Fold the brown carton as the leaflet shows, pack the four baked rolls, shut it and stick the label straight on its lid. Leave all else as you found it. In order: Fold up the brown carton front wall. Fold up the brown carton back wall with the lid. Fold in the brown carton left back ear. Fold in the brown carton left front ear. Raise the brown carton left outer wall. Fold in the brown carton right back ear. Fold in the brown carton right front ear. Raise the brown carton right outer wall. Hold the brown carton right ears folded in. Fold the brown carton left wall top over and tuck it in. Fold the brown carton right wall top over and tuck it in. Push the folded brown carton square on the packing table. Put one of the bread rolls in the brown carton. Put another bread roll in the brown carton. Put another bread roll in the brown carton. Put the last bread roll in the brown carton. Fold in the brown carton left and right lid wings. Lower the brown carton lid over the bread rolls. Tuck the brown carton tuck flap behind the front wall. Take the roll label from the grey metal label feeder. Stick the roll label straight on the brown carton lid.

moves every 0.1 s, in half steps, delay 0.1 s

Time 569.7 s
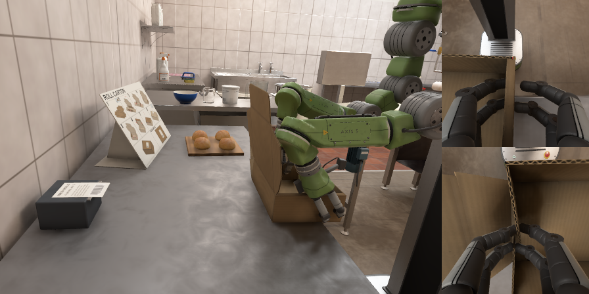C519 R556598474499600500511500401000t517499642i518512646m482504642r482491645e629552496 L577602411549587505511499401014t518514629i518484637m482484637r482505627e621531407

L499506508503502492500t500505503i500506498m500506498r500486492
L501510508501502492500t500507503i500502499m500502499r500489493
L501512506501502494500t500507502i500499500m500499500r500490495
L503514506501502494500t500505501i500498500m500498501r500492496
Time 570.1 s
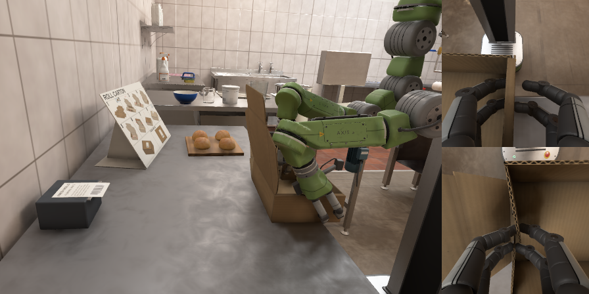C519 R556598474499600500511501401000t517499642i518512646m482504642r482491645e629552496 L577603411552585505510500401019t518518631i518483638m482483637r482505626e618531407

L503514506501502494500t500504501i500497501m500497502r500493498
Li500497501m500497502r500494498
Lt500502501i500497501m500496502r500495498
Li500497501
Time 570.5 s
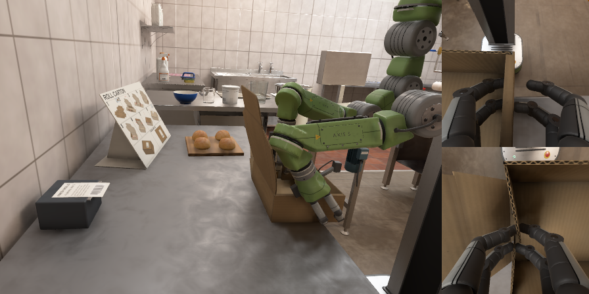C519 R556598474499600500511501401000t518499642i518512646m482504642r482491645e629552496 L576604411555584505510500400027t518524632i518481638m482481637r482504627e616531407

L503506506500500498500t500501500m500495502
Lt500501500i500498500
Lr500496498
Lm500494502
Lt500492496i500505493m500501495r500488497
Lt500488494i500510486m500505489r500485497
